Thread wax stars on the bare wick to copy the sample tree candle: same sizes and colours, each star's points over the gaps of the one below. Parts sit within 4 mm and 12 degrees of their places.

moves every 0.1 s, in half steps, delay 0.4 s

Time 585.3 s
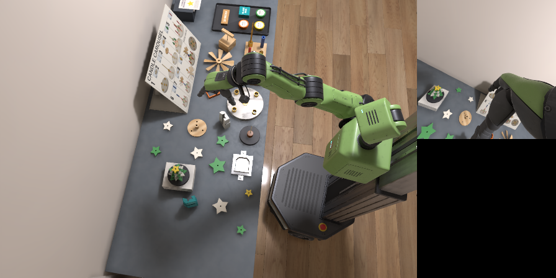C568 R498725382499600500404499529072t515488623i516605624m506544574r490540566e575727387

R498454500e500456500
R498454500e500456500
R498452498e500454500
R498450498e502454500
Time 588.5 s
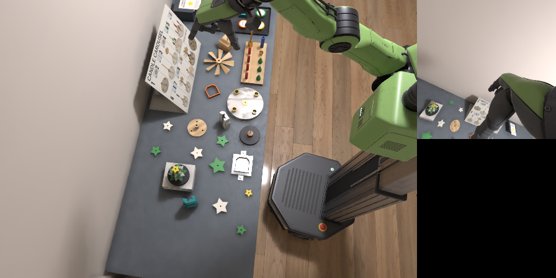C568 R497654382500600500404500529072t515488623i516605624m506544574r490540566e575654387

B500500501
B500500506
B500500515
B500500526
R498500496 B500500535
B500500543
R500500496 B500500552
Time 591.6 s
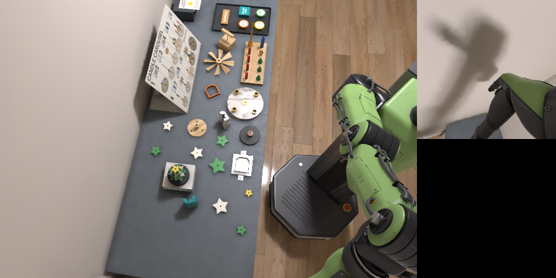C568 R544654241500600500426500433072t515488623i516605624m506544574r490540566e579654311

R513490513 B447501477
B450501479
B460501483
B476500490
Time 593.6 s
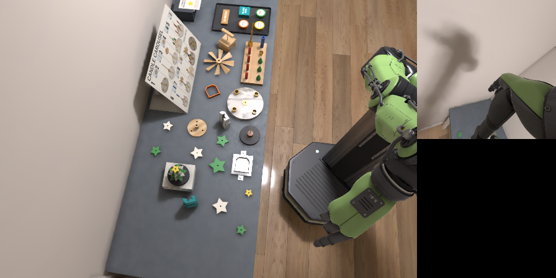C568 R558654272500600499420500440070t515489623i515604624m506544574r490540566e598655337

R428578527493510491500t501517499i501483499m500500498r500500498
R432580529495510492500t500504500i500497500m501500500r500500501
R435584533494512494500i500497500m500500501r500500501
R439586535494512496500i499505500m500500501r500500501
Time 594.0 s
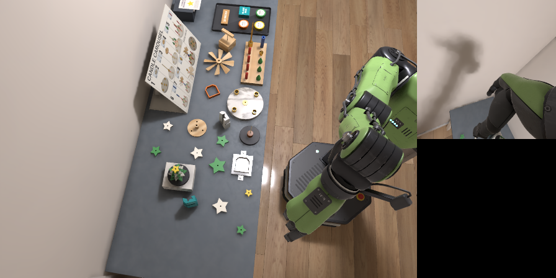C568 R542666274508600495418504443047t515503624i515589625m506544574r490540566e584668335

R447590538494512496500
R453592541494514498500
R461594543494516498500i500501500
R467596544494516500500
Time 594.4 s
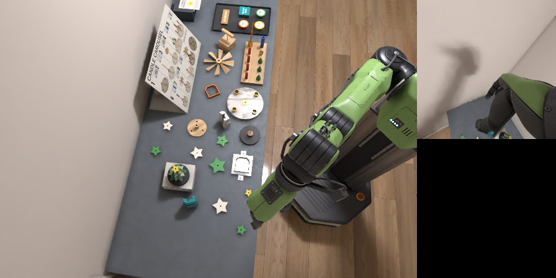C568 R527683280514598489414506449034t516512624i516580625m506543574r490540566e572689336

R472598546494516500500
R476598548494518502500
R482598549494518502500
R486598551494518502500
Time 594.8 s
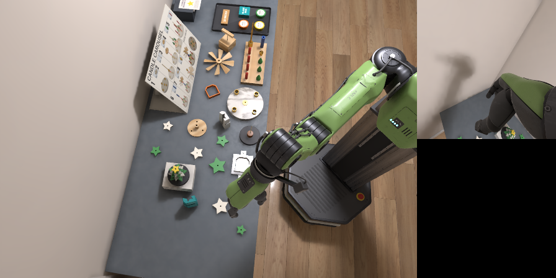C568 R517703288514597482409506458037t515510625i515583625m506544574r490540566e565711339

R490598553494520504500
R492596556494520504500
R492596558496520504500
R491594560496520504500
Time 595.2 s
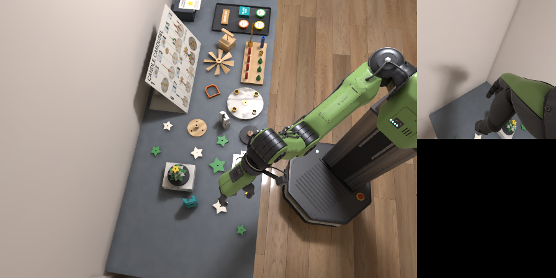C568 R512724297511596476405503470038t515510625i515583625m506544574r490540566e565734347

R493594560496520504500
R493594562498520504500
R493592562498520502500
R491592562498520502500
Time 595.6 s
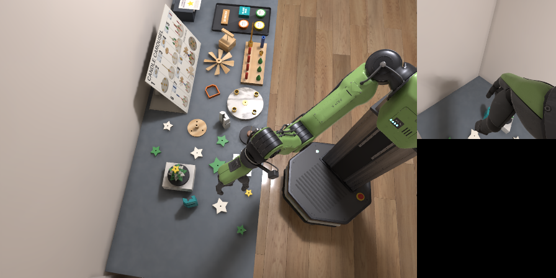C568 R510744309504595470401499484038t515510625i515583625m506544574r490540566e569755358

R489592561496520502500
R487594561496520502500
R487594561496520502500
R485592559494520500500
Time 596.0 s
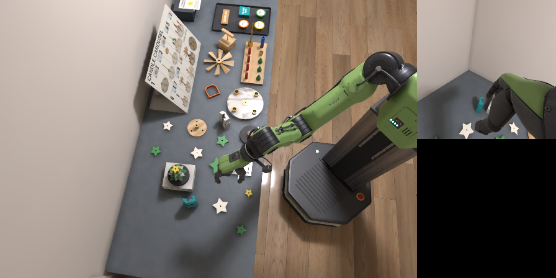C568 R508765322497595468400496499038t515510625i515583625m506544574r490540566e576770373

R485592559494522498500
R485592559494520498500
R485592561494518500500
R485592561494518500500
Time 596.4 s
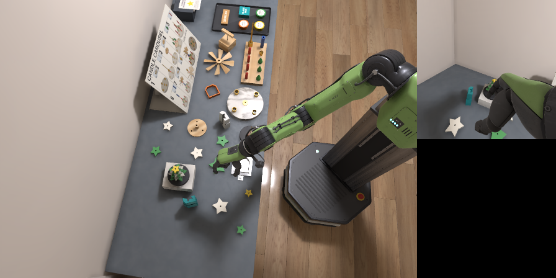C568 R505785335491594466401495514038t515510625i515583625m506544574r490540566e583779389

R488590557494516498500
R490586553494512500500
R495572540496508500500
R498554524
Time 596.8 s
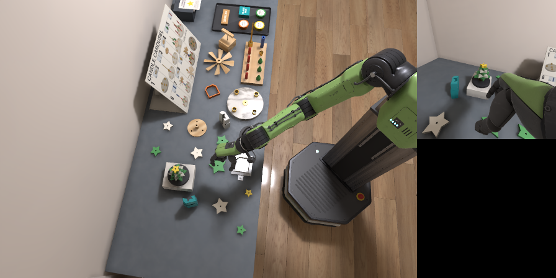C568 R502805347487592463404497529038t515510625i515583625m506544574r490540566e589782402

R499528510
R500508504
hold
hold
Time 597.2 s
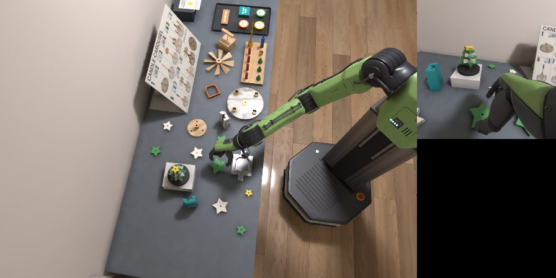C568 R500823357484591461407500537038t515510625i515583625m506544574r490540566e592783409

R496512500500500500500t500501500i500499500
R492526499500498500500
R494532498500496500500
R498528500
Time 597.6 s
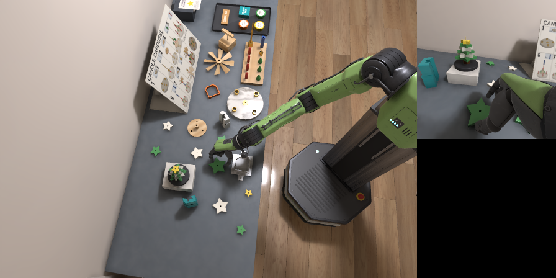C568 R500826359484591461407500538038t515510625i515583625m506544574r490540566e593784410

R500522500500498500500
R500514500
R500508500
R500502500
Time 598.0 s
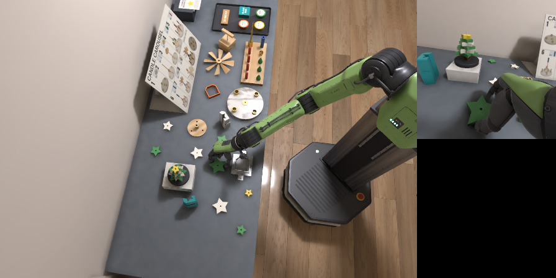C568 R499832359485591461407500536037t515511625i515582625m506544574r490540566e592784408

hold
hold
Rt500503500i500496500
Rt500504500i500495500
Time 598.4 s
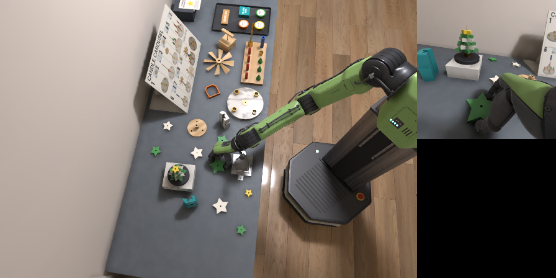C568 R499834359485591460406500535036t515511625i515582625m506544574r490540566e593784408

Ri500495500
Rt499504500i500495500
Rt499504500i500495500
Ri500495500
Rt500504500i500495500
Rt500505500i500498500
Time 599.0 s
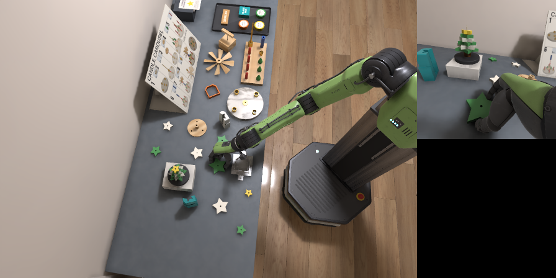C568 R499834359485591460406500535032t516514625i515578625m506544574r490540566e593784407

Ri500496499
Rt500511498i501490498m500500498r500500498
Rt500517496i502484496m500500497r500500497
Rt500518496i502483496m500500497
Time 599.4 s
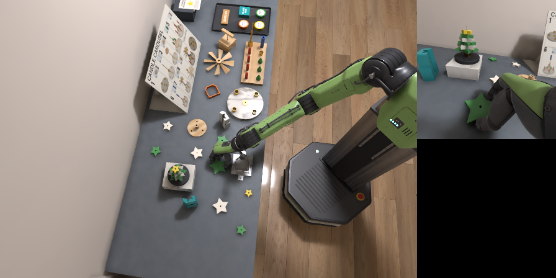C568 R499834359485591460406500535027t516516625i515573626m506543574r490540566e593784408

R500496500t500518497i502482496m500500497r500500497
R500470502500502500500m500500497r500500497
R503442508500508502500t501517497m500500497
R518430529500514502500t501512498i501488498m500500497r500500497
R536432553500518500500t501510498i501490498m500500497
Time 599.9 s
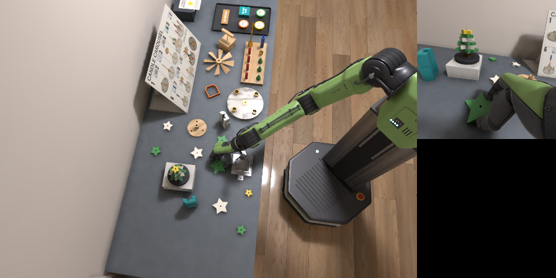C568 R499834359485591460406500535025t516518624i515572625m506543571r490540564e593784408

R549442570500522500500t501512498i501488498m500500497r500501497
R556452578498524502500t502514498i502486497m500500497
R556448576498526504500t501516497i502484496r500501498
R553440572500528504500t502518497i503482496m500501498r500501498
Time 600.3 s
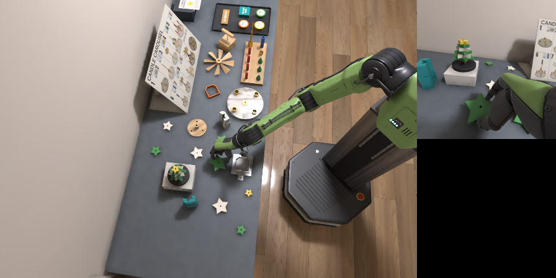C568 R500824361483590461409500541025t515518624i515572625m506544568r490540560e593783413

R553436570502526504500t501518497
R555440570506526504500i502483496m500501499r500501499
R559446569506528504500
R561456563506530502500
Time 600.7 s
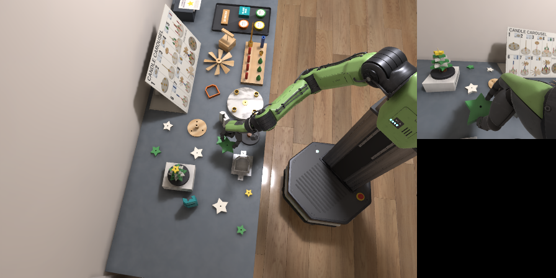C568 R511812378475590464417499556025t515518624i515572625m506544564r490541557e598778432

R553482548502530498500
R540508531496530494500
R527526514495524492500
R518532505495514492500t501515498i502485497r500501500
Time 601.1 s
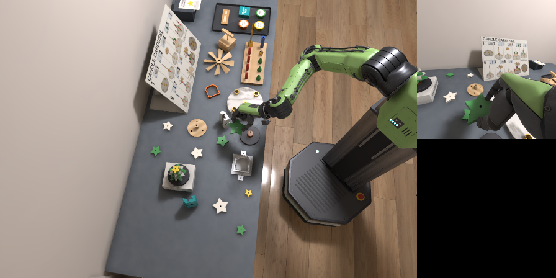C568 R522799393465589472430495571025t515518624i515572625m506545563r490542556e598765451

R508522501t501509499i502491499
Rt501508499i501492499
R500502500500500498500
hold
